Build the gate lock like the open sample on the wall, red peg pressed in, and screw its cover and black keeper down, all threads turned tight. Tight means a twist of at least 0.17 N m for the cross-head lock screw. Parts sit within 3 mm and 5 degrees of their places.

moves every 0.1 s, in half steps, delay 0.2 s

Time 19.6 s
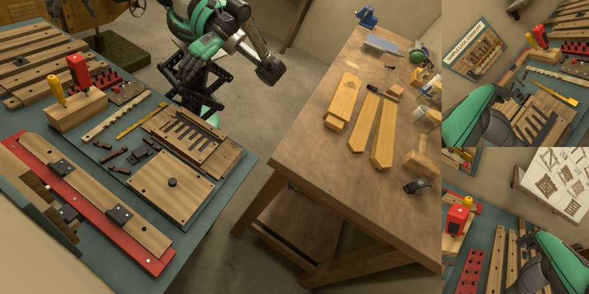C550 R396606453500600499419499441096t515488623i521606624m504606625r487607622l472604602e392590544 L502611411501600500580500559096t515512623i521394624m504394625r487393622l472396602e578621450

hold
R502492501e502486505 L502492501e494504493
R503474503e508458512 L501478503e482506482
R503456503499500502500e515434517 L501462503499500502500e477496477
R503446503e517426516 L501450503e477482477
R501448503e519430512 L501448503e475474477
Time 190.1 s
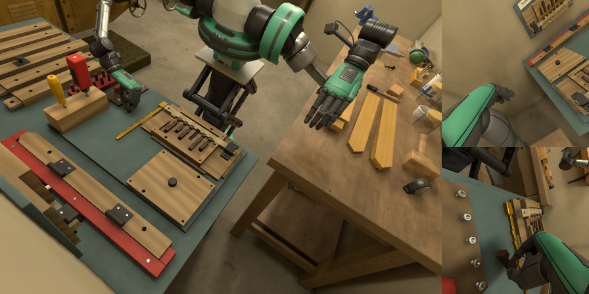C550 R444663413496586450600501493002t515534624i516558626m507544564r490541557l479540552e414593514 L588592365501600500554500584096t515512623i521394624m504394625r487393622l472396602e637613416

Rr500502499l500501499
hold
hold
R521492491501504498500
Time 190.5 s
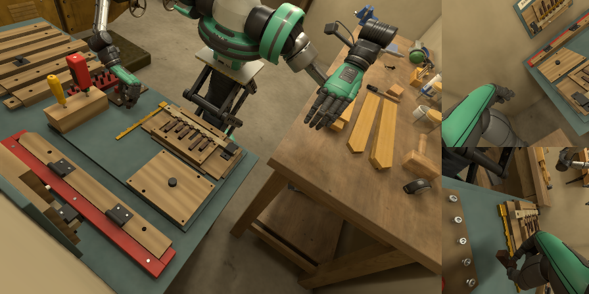C550 R444659413496586450600501493002t515534624i516558626m507545563r490542556l478542551e413592515 L588592365501600500554500584096t515512623i521394624m504394625r487393622l472396602e637613416

R546484482501510498500
R572484472498516499500
R590486466497520501500
R599490465500522500500e504472439
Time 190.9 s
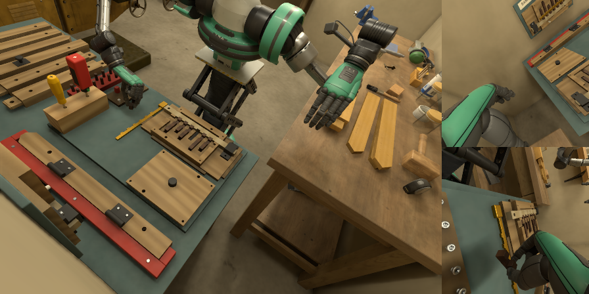C550 R450657411494587450599500488002t515534624i516558626m507545563r490543556l478542551e413591512 L587592365501600500554500584096t515512623i521394624m504394625r487393622l472396602e637613416

R600494463500522500500e509460421
R600498463500522500500e516478414
R601500464500524500500e518508421
R602498462498524499500e524532421
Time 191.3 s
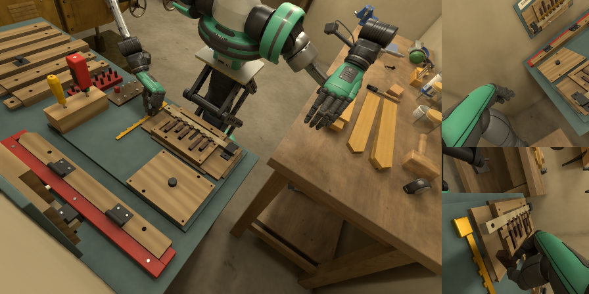C550 R471656403486587452596500472002t515534624i516558626m507545563r490543556l478542551e415585496 L588592365501600500554500584096t515512623i521394624m504394625r487393622l472396602e637613416

R600498463498524499500
R596498462498524499500
R589498463499522497500
R571498469500518496500
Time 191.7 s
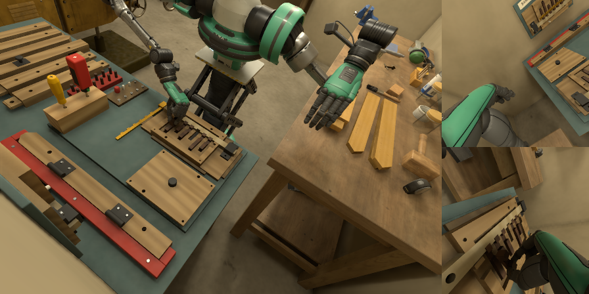C550 R495656394478587455589500454002t515534624i516558626m507545563r490543556l478542551e422594478 L587592365501600500554500584096t515512623i521394624m504394625r487393622l472396602e637613416

R551502476500514494500
R527510487500508496500
R508514497
R499510502
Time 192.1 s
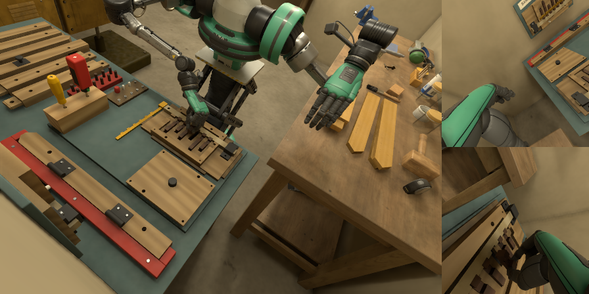C550 R507656389476588458584497446002t515534624i516558626m507545563r490543556l478542551e430601468 L588593365501600500554500584096t515512623i521394624m504394625r487393622l472396602e637613416

hold
hold
R500500500
hold
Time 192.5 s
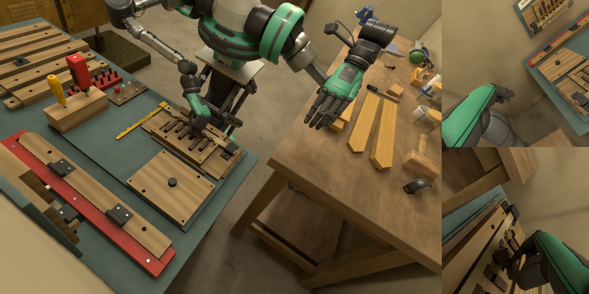C550 R507658389476588458584496445002t515534624i516558626m507545563r490543556l478542551e430602469 L588592365501600500554500584096t515512623i521394624m504394625r487393622l472396602e637613416

R500504500
R498508499
R498510499
R500510500
R502510501
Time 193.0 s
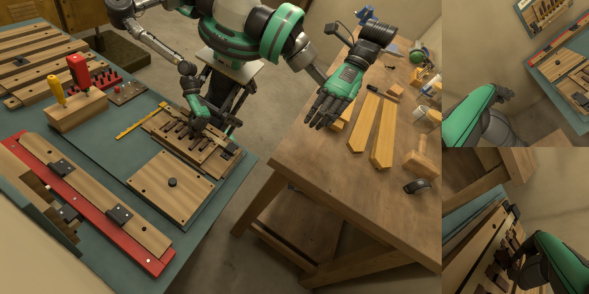C550 R507660388476588458584497445002t515534624i516558626m507545563r490543556l478542551e430603469 L588592365501600500554500584096t515512623i521394624m504394625r487393622l472396602e637613416

R502510501
R502510501
R501510503
R503508503
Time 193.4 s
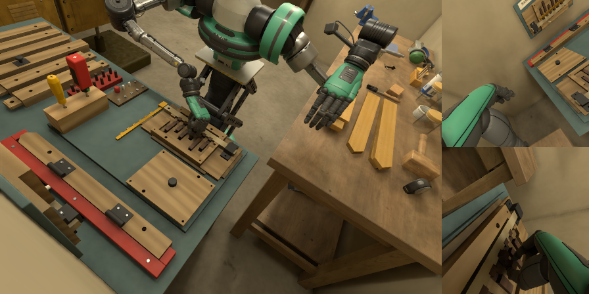C550 R507662388476588458584497445002t515534624i516558626m507545563r490543556l478542551e430604469 L588592365501600500554500584096t515512623i521394624m504394625r487393622l472396602e637613416

R503504503
hold
hold
R501500503
hold
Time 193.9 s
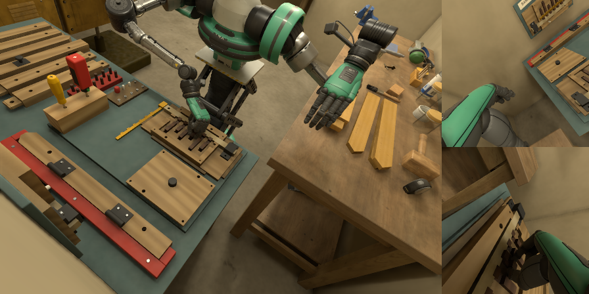C550 R508663389476588458584496445002t514535624i516558626m507545563r490543556l478542551e431605469 L588593365501600500554500584096t515512623i521394624m504394625r487393622l472396602e637613416

hold
R502500505e502494496
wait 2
Rt503511497i502487496
hold
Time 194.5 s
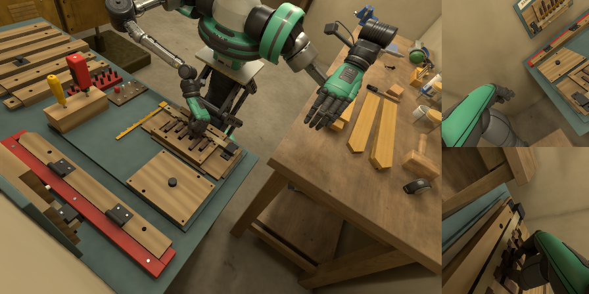C550 R508663389476588458583496445002t514535624i516558626m507545563r490543556l478542551e430604469 L588593365501600500554500584096t515512623i521394624m504394625r487393622l472396602e637613416

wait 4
Rt503509498i502490497
Rt501503499i501497499
Rt500499500i500501500
Rt500499500
R501502503t500498500i499502500
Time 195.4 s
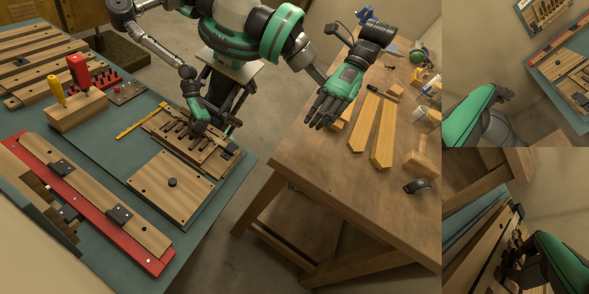C550 R508663389476588458584496445005t514533624i516560626m507545563r490543556l478542551e430604469 L588592365501600500554500584096t515512623i521394624m504394625r487393622l472396602e637613416

Rt500498500i499502500
Rt501496500i500504500
Rt501496500i500505500
Rt501495500
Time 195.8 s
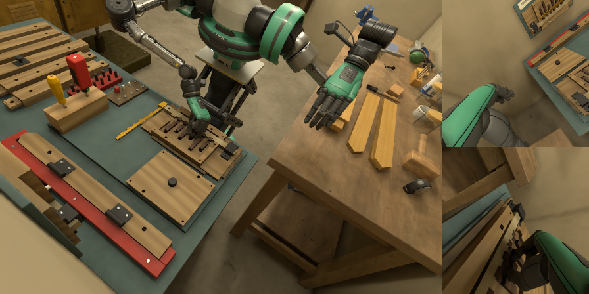C550 R508663389476588458584496445006t514532624i515561626m507545563r490543556l478542551e431604469 L588592365501600500554500584096t515512623i521394624m504394625r487393622l472396602e637613416

Ri499504500
hold
Rt501494501
R500498500i499504501
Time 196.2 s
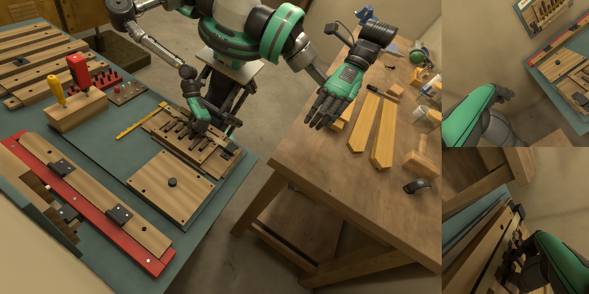C550 R508663389476588458584496445008t514531623i515563625m507545563r490543556l478542551e431604469 L588592365501600500554500584096t515512623i521394624m504394625r487393622l472396602e637613416

R500486500t502493501
R497472503i499504501
R486462512503502499500t501493502i499504501
R471464523505504498500t500501501i500500499m500500502r500499502l500499501
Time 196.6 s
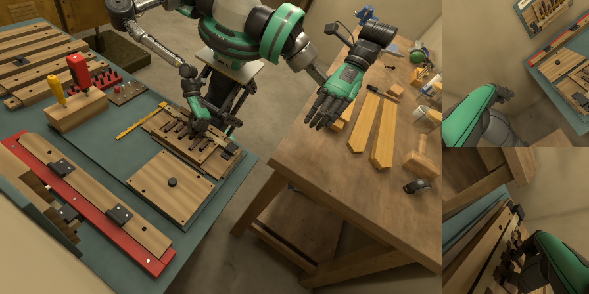C550 R508661390476588458584497445014t515527624i515566626m507545563r490543556l478542551e430603469 L588593365501600500554500584096t515512623i521394624m504394625r487393622l472396602e637613416

R452476537506506496500t499505500i500498499m500497504r500497503l501497503
R436490549509506493500m500500505r500499505l500499504
R426496558512506492500i500498500m500500504r500499504l500499503
R423498561514508493500t500501500m499502505l501499506e458472585
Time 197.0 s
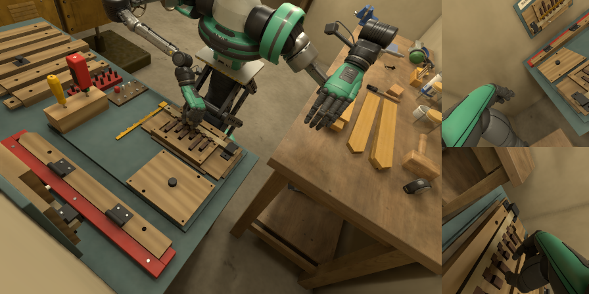C550 R498655398478590463581497442011t515529625i515565625m507543566r490541559l478540553e422598479 L588593365501600500554500584096t515512623i521394624m504394625r487393622l472396602e637613416

R423498561514508493500m499500506r500500502e465470589
R425498562513508490500r500500502e474476595
R425498562513508490500m500499503r500500502e482480596
R422500563515508491500r500500502e488480597
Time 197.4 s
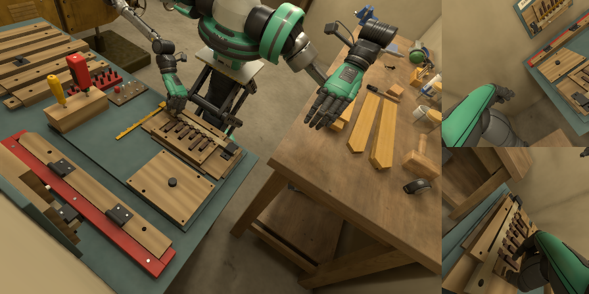C550 R482655411482595473578497437010t515529625i515564625m506544573r490541563l479539559e415593499 L588592365501600500554500584096t515512623i521394624m504394625r487393622l472396602e637613416

R420500562515508491500m500500501r500500502
R423498561513506490500r500500502
R423500561513506490500
R420502562512508492500
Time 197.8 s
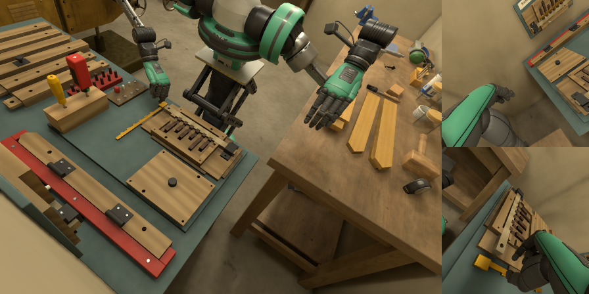C550 R465655426488598483574497433009t515529625i515564625m506543574r490541565l479539559e414590521 L588592365501600500554500584096t515512623i521394624m504394625r487393622l472396602e637613416

R423504561512508492500
R426504558513506490500
R433508552512506492500
R442512545509506493500
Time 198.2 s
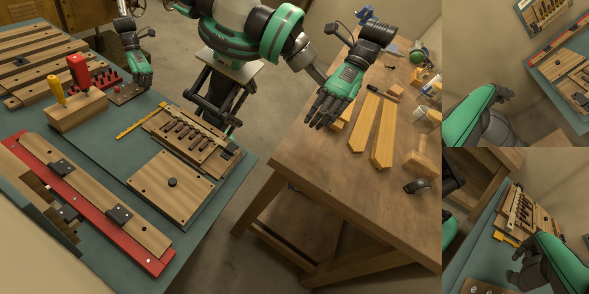C550 R449656439494599491570498429009t515529625i515564625m506543574r490541566l479539559e418589539 L588592365501600500554500584096t515512623i521394624m504394625r487393622l472396602e637613416

R452514537509504495500
R461514531507504494500
R468512524506504496500
R477510519505502498500
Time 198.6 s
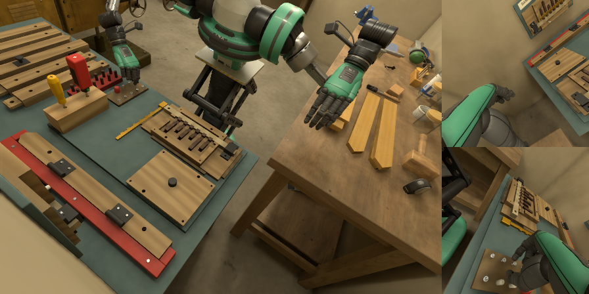C550 R438659448499600497567499426009t515529625i515564625m506543574r490541566l479539559e421589546 L588592365501600500554500584096t515512623i521394624m504394625r487393622l472396602e637613416

R487504510
hold
R500500500500500500500
hold
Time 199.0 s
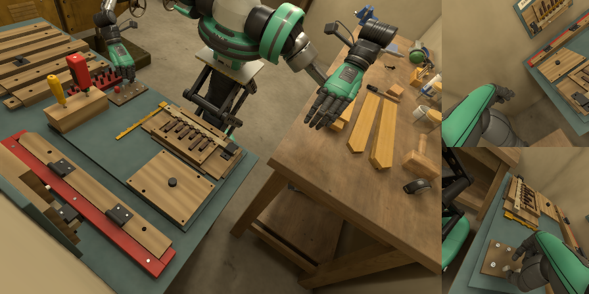C550 R435660451500600499566499425009t515529625i515564625m506543574r490541566l479539559e422589547 L588592365501600500554500584096t515512623i521394624m504394625r487393622l472396602e637613416

R500502500
R500518500
R500532500
R498528499
R500516500
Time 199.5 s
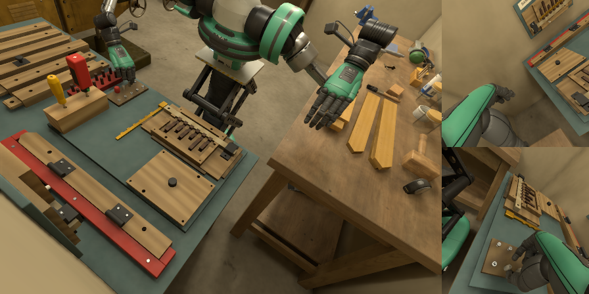C550 R435664451500600499567499425009t515529625i515564625m506543574r490541566l479539559e421589546 L588592365501600500554500584096t515512623i521394624m504394625r487393622l472396602e637613416

R500506500
hold
hold
Rt500504500i500497500
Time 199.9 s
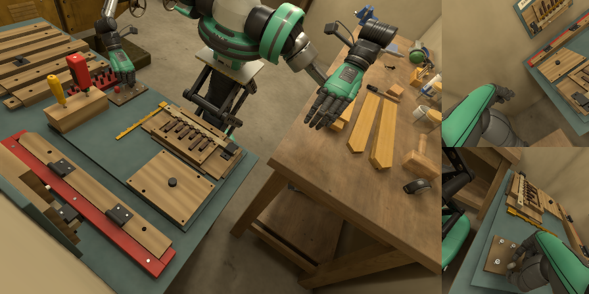C550 R435666451500600499566499425009t515529625i515564625m506543574r490541566l479539559e421589545 L588592365501600500554500584096t515512623i521394624m504394625r487393622l472396602e637613416

Rt501506500i501495500
Rt500506500
Rt500505500i500495500
Rt500505500i500495500
Ri500497500
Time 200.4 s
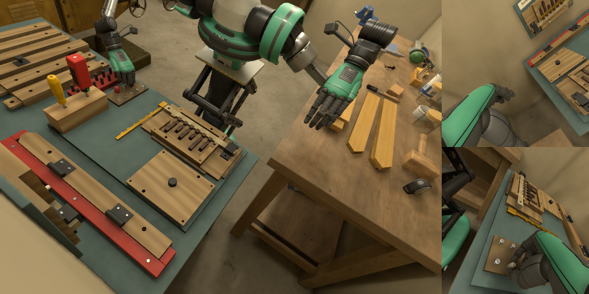C550 R435666451500600499567499425001t515535625i516559625m506543574r490541566l479539559e421589545 L588592365501600500554500584096t515512623i521394624m504394625r487393622l472396602e637613416

Rt501505498i501496498m500500499
Rt501509497i502492497m500500497r500500497l500501498
Rt501510496i502490496l501500497
Rt501511497i501490497m500500497r500500497l501500497
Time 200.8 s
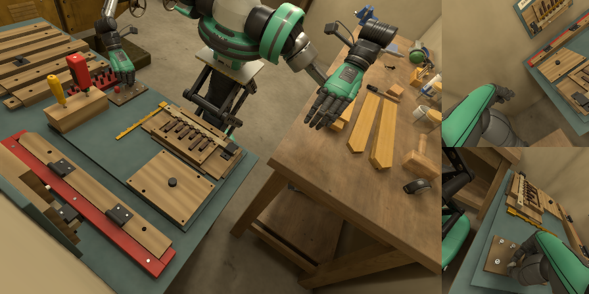C550 R435666451500600499566499425000t515537625i516558626m506544574r490541566l479539559e421589545 L588592365501600500554500584096t515512623i521394624m504394625r487393622l472396602e637613416

Rm500500497r500500497l501500498
Rt501510497m500500497l500500498
Rm500500497r500500497l500500498
R500490500
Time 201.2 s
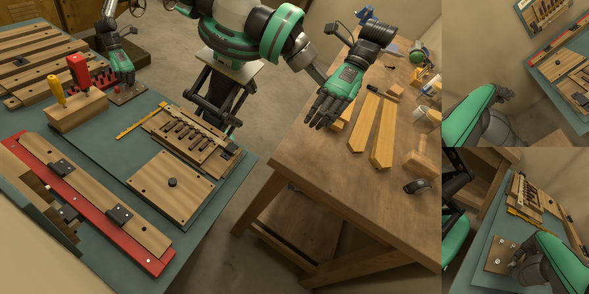C550 R435666451500600499566499425000t515538625i516558626m506544570r490541561l479539556e421589545 L588592365501600500554500584096t515512623i521394624m504394625r487393622l472396602e637613416

R500478500m500500497r500501497l500501498
R500466500
R500462500m500500497r500501498l500501498
R500476500
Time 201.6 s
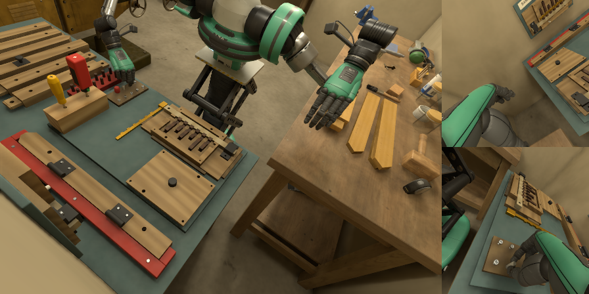C550 R435663451500600499567499425000t515538625i516557626m506544567r490541558l479540553e422589546 L588592365501600500554500584096t515512623i521394624m504394625r487393622l472396602e637613416

R502492501m500501497r499501498l500501499
R500498500
hold
R503498497
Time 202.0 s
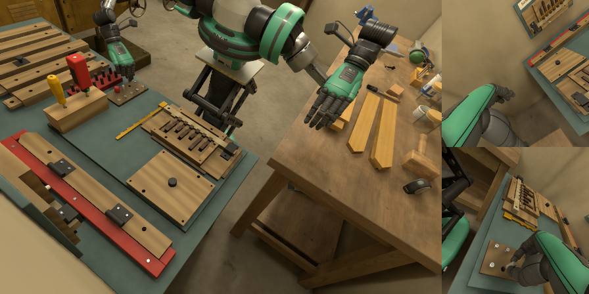C550 R435658451500600499567499425000t515538625i516558626m506545563r490542556l478541552e422588547 L588592365501600500554500584096t515512623i521394624m504394625r487393622l472396602e637613416

R521494487
R542488476
R565484462
R585482453e477498451
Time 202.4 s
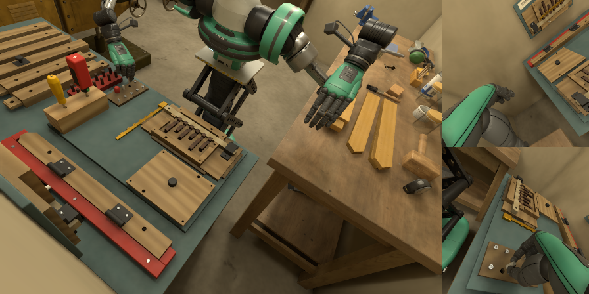C550 R438657449500600499566499425000t515538625i516558626m506545563r490542556l478541551e421589545 L588592365501600500554500584096t515512623i521394624m504394625r487393622l472396602e637613416

R592486450
R592490450
R592496450
R591498447e483498406
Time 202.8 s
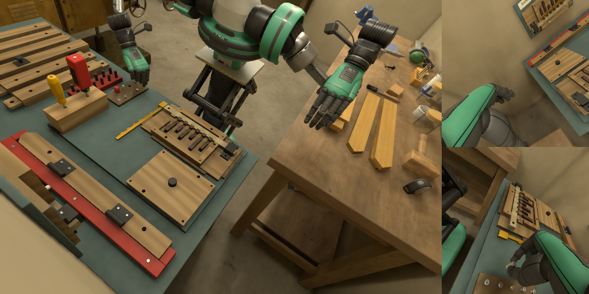C550 R456654439500600500567500425000t515538625i516558626m506545563r490542556l478541551e416589532 L588592365501600500554500584096t515512623i521394624m504394625r487393622l472396602e637613416

R593498448
R592498450
R594500450
R592498450e516504390
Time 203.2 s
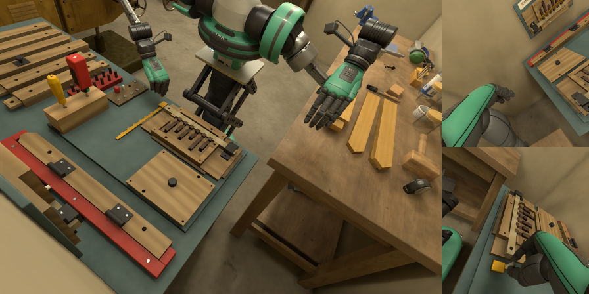C550 R476654427500600500567500426000t515538625i516558626m506545563r490542556l478541551e413589509 L587592365501600500554500584096t515512623i521394624m504394625r487393622l472396602e637613417

R591498449e523502393
R591498449e536508393
R591496447e545510397
R591494447e551510404
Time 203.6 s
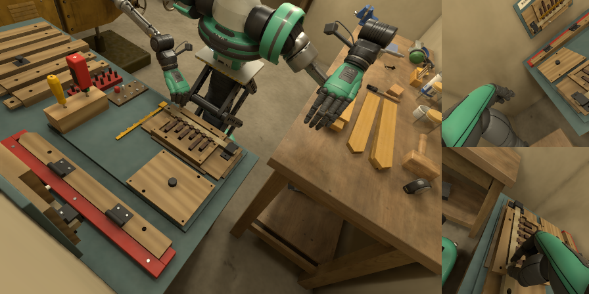C550 R497654416500600500567500426000t515538625i516558626m506545563r490542556l478541551e419590485 L588592365501600500554500584096t515512623i521394624m504394625r487393622l472396602e637613416

R588496450497500497500e552512417
R581498456
R565504464497502497500
R546510473497502497500
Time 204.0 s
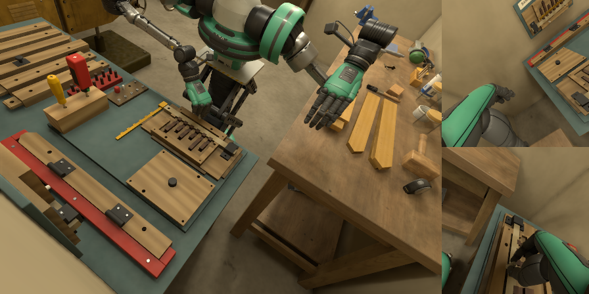C550 R517653405501600499567498426000t515538625i516558626m506545563r490542556l478541551e430592466 L588593365501600500554500584096t515512623i521394624m504394625r487393622l472396602e637613416

R522516488
R506516496
hold
R497502501
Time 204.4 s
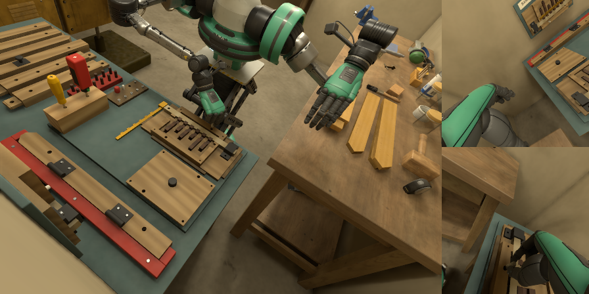C550 R525656400503600498566497425000t515538625i516558626m506545563r490542556l478541551e435596461 L588593365501600500554500584096t515512623i521394624m504394625r487393622l472396602e637613416

hold
hold
R500504500499500497500
R500508500497500497500
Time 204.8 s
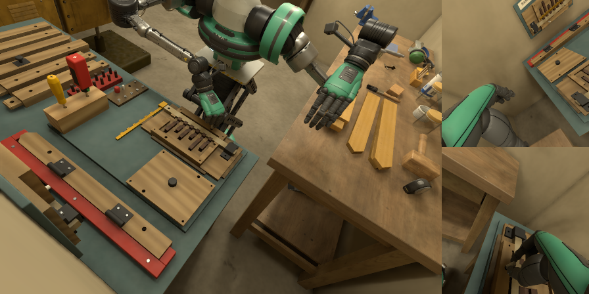C550 R525656400503600498566496425000t515538625i516558626m506545563r490542556l478541551e435596461 L588592365501600500554500584096t515512623i521394624m504394625r487393622l472396602e637613416

R497510501
R500510500
R500508500
R500506500
